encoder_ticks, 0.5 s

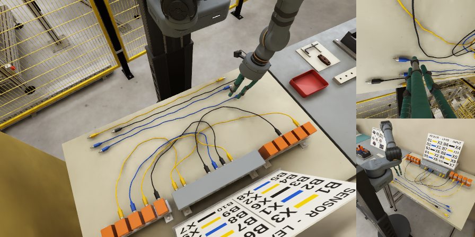R joints 25 -81 60 117 -29 21 20, 372 117 913, -3 -26 -97, 81 -57 13, 30. Torso joints 937. Base. Camera 729 -322 1683, -42 17 -89, 44 90 -4
2332,1130,2729,3376,1719,2288,2275,30,937,0,0,2048

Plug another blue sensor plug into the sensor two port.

2314,1123,2808,3312,1702,2265,2294,30,937,0,0,2048
